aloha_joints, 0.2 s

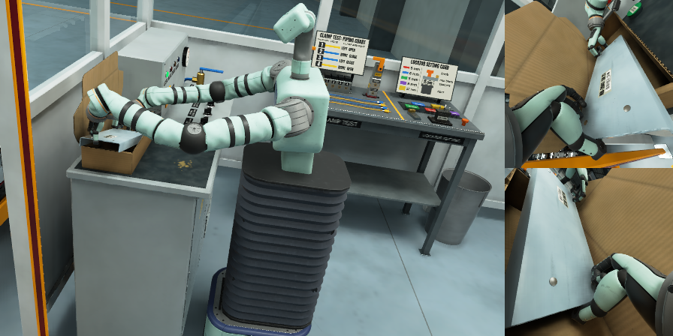R joints 61 29 -46 62 87 -37 -8, 665 -47 925, 23 33 -92, 69 61 39, 10, tips 13 13 91, 18 35 53, 5 34 54. L joints 72 43 -39 55 109 -83 -25, 663 216 1018, 14 6 -99, -45 89 -1, 31, tips 13 -9 91, 13 -69 92, 5 -37 62. Torso joints 274. Base. Camera 211 1509 1676, -4 -89 -46, -99 -3 15
[1.253, 0.744, -0.674, 0.961, 1.911, -1.446, -0.431, 0.39, 0.013, -0.009, 0.091, 0.013, -0.069, 0.092, 0.005, -0.037, 0.062, 1.058, 0.512, -0.800, 1.081, 1.520, -0.647, -0.140, 0.12, 0.013, 0.013, 0.091, 0.018, 0.035, 0.053, 0.005, 0.034, 0.054, 0.274, 0.000, 0.000, 0.000]

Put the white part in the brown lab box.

[1.258, 0.745, -0.680, 0.966, 1.907, -1.451, -0.418, 0.38, 0.013, -0.009, 0.091, 0.013, -0.069, 0.092, 0.005, -0.037, 0.062, 1.058, 0.516, -0.801, 1.087, 1.517, -0.649, -0.133, 0.11, 0.013, 0.013, 0.091, 0.018, 0.035, 0.053, 0.005, 0.034, 0.054, 0.274, 0.000, 0.000, 0.000]
